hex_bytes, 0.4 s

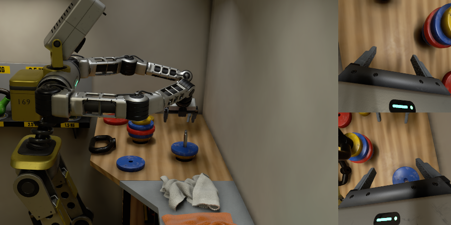R 80 654 1711, -5 84 54, 99 0 10, 110. L 80 725 1908, -15 86 -49, -98 -5 20, 96. Base. Camera 813, 2 34 94, 100 -6 0

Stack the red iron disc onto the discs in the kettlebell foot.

82A7EB80B7ED80C81C006552BF46B762188EA562FA800800800
